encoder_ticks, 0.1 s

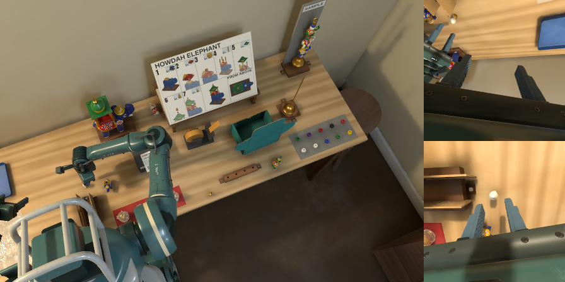R joints 83 24 -103 97 -91 62 155, 428 -13 836, -4 26 -96, 99 11 -1, 36. L joints 131 74 -130 138 79 -52 -147, 401 210 1005, 48 -32 -82, 56 83 0, 76. Torso joints 381. Base. Camera -172 -271 2325, 32 -18 -93, -45 -89 2
2989,2325,880,3146,1008,2750,3811,36,3538,2890,573,3614,2947,1460,373,76,381,0,0,2048

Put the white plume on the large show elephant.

2978,2318,875,3137,997,2740,3813,36,3539,2890,573,3614,2947,1461,373,76,381,0,0,2048
